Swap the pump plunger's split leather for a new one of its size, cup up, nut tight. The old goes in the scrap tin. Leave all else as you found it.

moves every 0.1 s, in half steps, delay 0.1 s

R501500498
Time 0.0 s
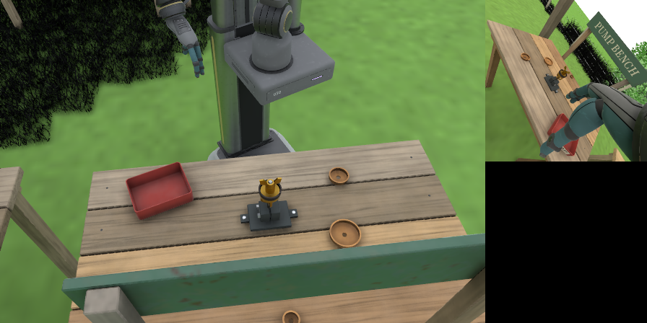C552 R464660461500600500547500411080t513490603i518589604m503590605e513607526

Rt506503501i500503499m500501500
Rt531522501i501508497m500508499
Rt549548489i503521488m500519496
Rt544570472i504527481m500530487
Rt512577460i504524481m500530483
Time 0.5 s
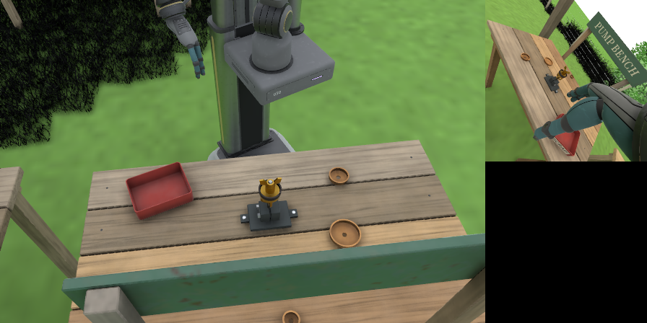C552 R464660461500600500547500411078t540506605i519596601m503597605e513607526

Rt489558466i502515485m500517489
Rt485532479i501503497m500508493
Rt492511492i501500500m500501498
Rt496499504i501492507m500476514
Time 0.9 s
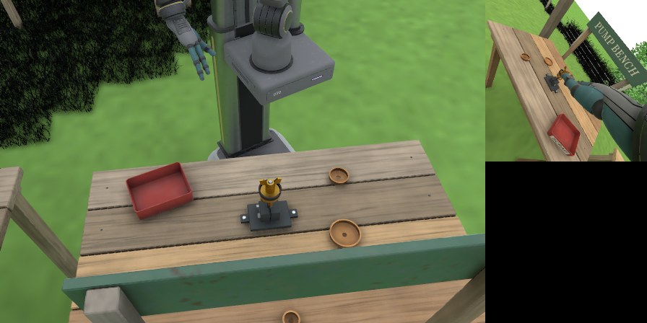C552 R464660461500600500547500411027t554582565i522619584m503625590e513607526

Rt492491512i502484513m501430511
Rt484485515i501477516m501411478
Rt479485511i501483511m501432454
Rt483489505i500489506
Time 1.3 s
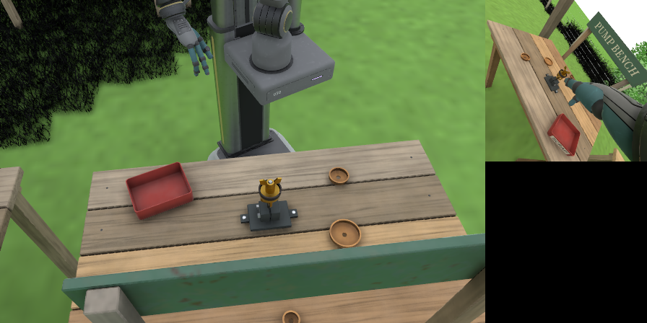C552 R464660461500600500547500411000t544577574i524605596m504562602e513607526

Rt490497500i500494502
Rt497498500
Rt500498501m500501495
R508502488500502500500t500497501
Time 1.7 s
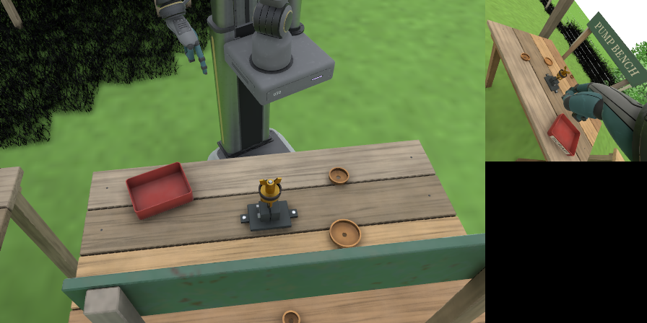C552 R464660461500600500547500411000t528568578i524593602m504533558e513607526

R520506475502504501500t500498501
R540514450504510501500
R558524426506516502500
R574532408507522500500
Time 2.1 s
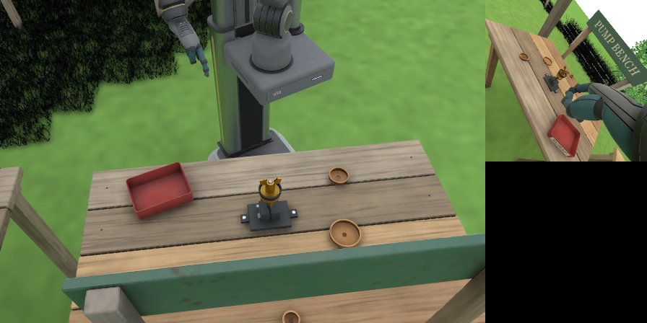C552 R466661458500600501545501411000t528566579i524592602m504534554e514607527

R585538396508528503500
R588540391509532501500
R590540387510534502500
R590540387510536502500
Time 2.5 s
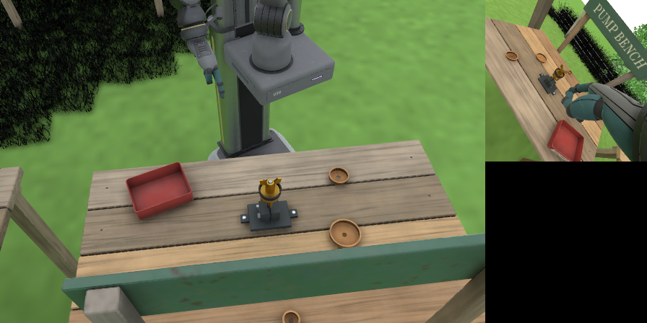C552 R478667444499600506533505406000t528566579i524592602m504534554e515607525

R590542387510538502500
R590542387509536504500
R589544389509534504500
R585542396508530503500
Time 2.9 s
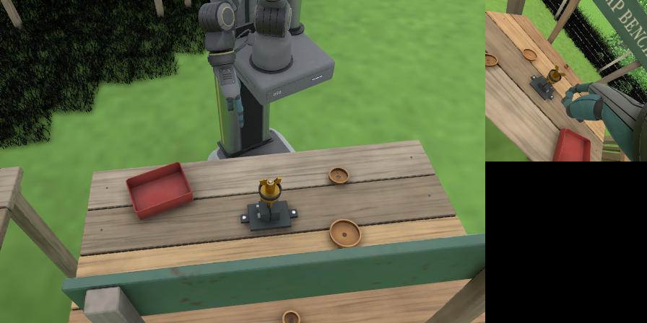C552 R492673427500599512514512402000t528566579i524592602m504534554e515608518

R578538405506526502500
R564532422504520501500
R549526439503514499500
R531518458
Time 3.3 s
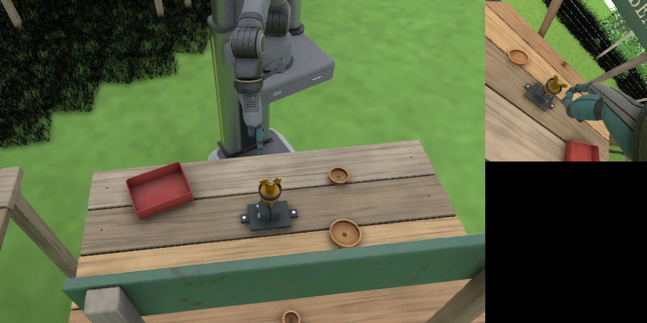C552 R504679412500599517499517401000t528566579i524592602m504534554e516611505

R516510477500504500500
R507504490
hold
hold
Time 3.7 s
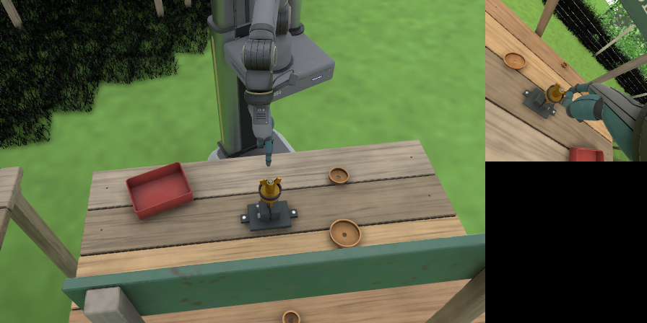C552 R509682407501598517495518402000t528566579i524592602m504534554e517613501

R500502500
R499516502
R497534501
R494546501
R491546499
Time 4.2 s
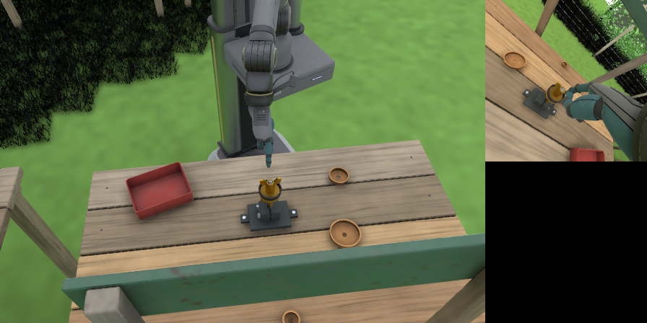C552 R508683408501598517495517402000t528566579i524592602m504534554e517613500

R488540496
R484530491
R482520480
R483510469
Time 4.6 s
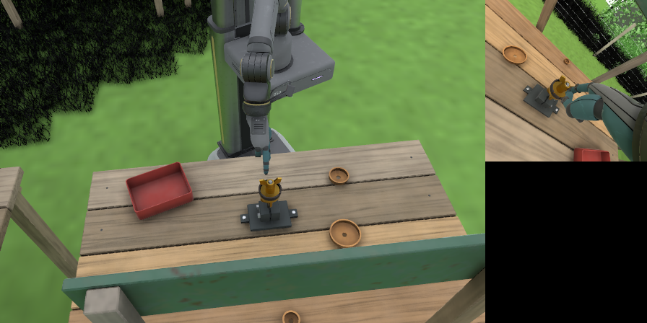C552 R507690407501598517495517402000t528566579i524592602m504534554e517614498

R486506461
R492502458
R502500462
R510500465
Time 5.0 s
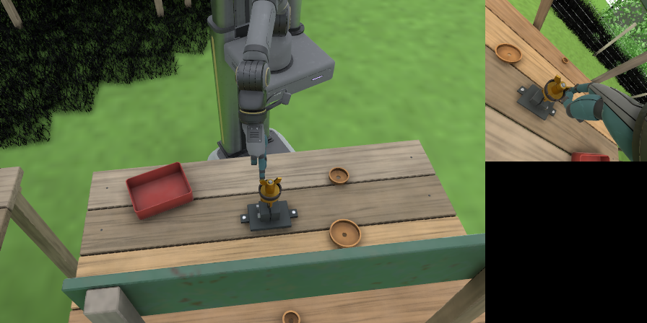C552 R505692402501598517495518402000t528566579i524591602m504534554e516617493

R510500475
hold
Ri501503499
R502500497
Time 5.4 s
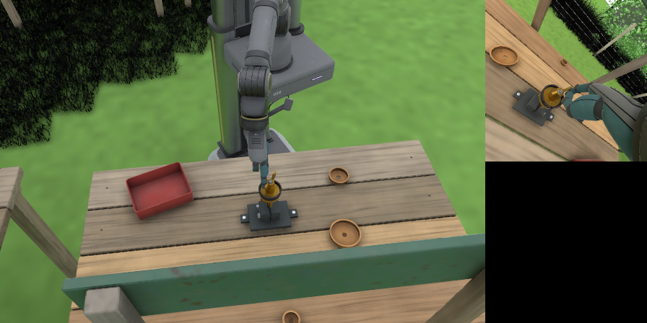C552 R506692398501598517495517402000t528566579i523590603m504534554e516619490

Ri502504499
Ri502504499
Ri502504499
hold
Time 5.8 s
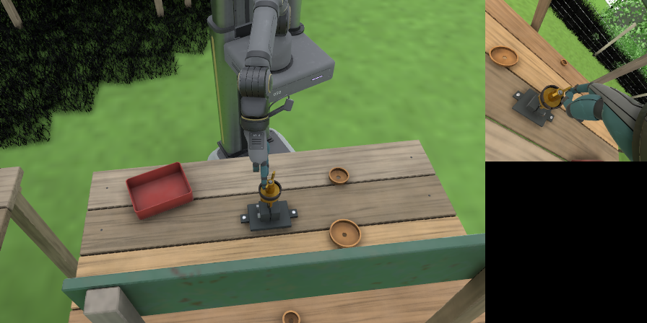C552 R506692398501598517495517402000t528566579i524592602m504534554e516619490

Ri501503499
R508498491i501502499
R517498485i501501499
R535498485
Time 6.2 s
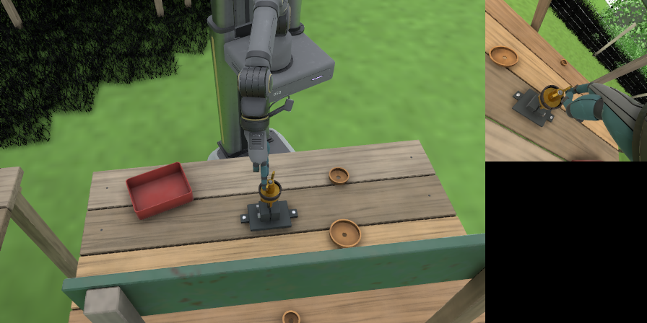C552 R506692398501598517495517402000t528566579i524593602m504534554e516619490

R549500495i502502498
R554500513i502503498
R549500534
R531500550
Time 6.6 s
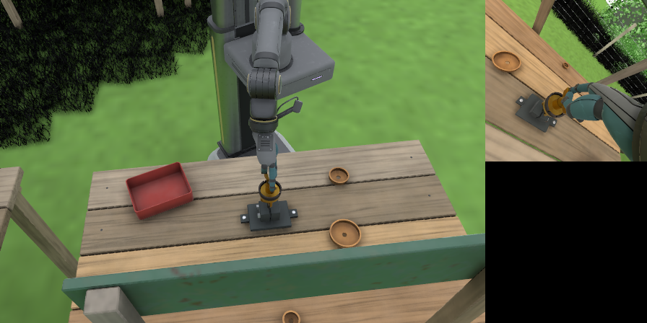C552 R512691397501598517495517402000t528566579i524594601m504534554e519620489

R508498559i502501499
R480498554i502500500
R458498544
R444500522i500497502
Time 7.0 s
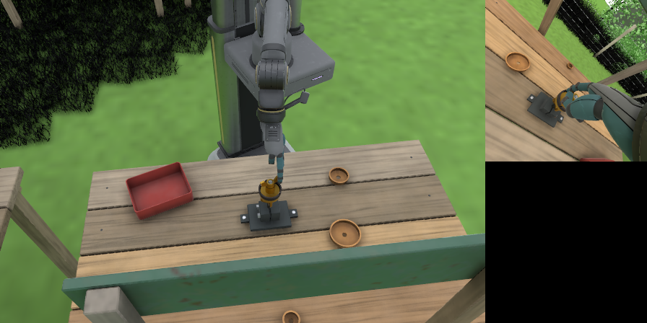C552 R515691404501599517495517402000t528566579i526598598m504534554e520615496

R438500498i498496502
R446500472i498495502
R460500453i498496502
R485500441i497497502
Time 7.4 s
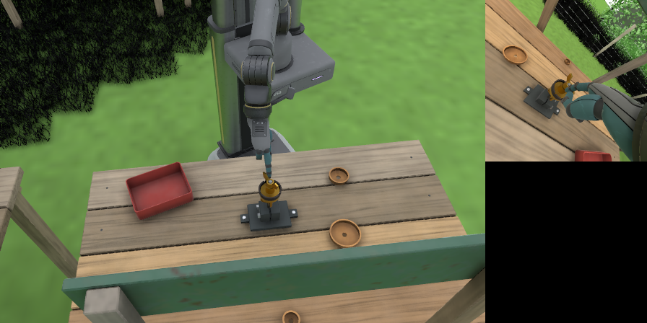C552 R507691406501599517496517402000t528566579i529595600m504534554e517615497

R509500438i497498502
R534500451i497498501
R552500468i497501500
R559500495i497503499
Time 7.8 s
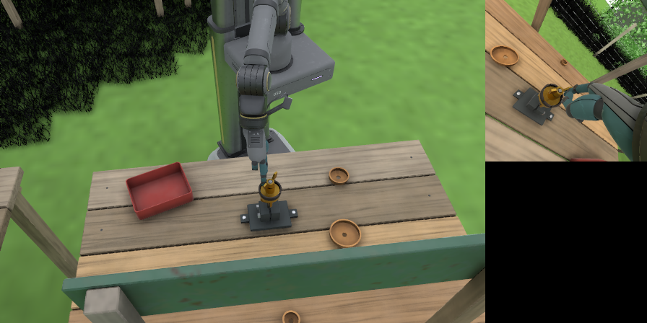C552 R506691398501598518495518402000t528566579i525588604m504534554e517620490

R561500518i499505499
R546500539i501505498
R527498555i502501499
R498498559i503499500
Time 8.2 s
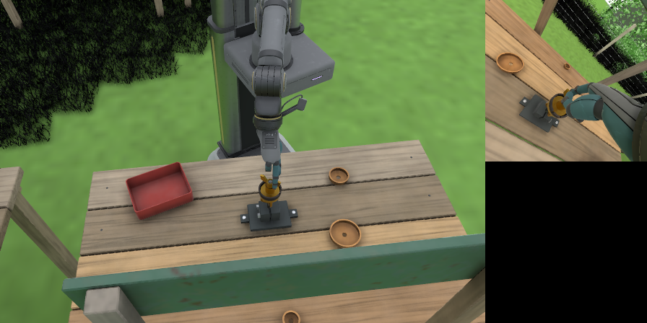C552 R514691398501599517495517402000t528566579i520593602m504534554e520618491

R474498555i501498501
R452498535i502497501
R442500513
R441500486
